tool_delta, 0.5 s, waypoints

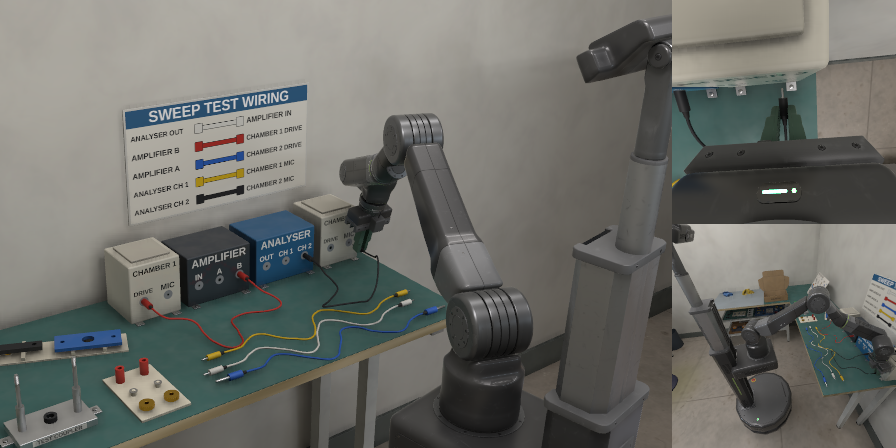R 97 932 2088, -17 96 22, 79 0 62, 11. Base. Camera 989, 1 39 92, 100 -4 0

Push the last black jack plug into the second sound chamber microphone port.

R512501503500501500489 B500500500
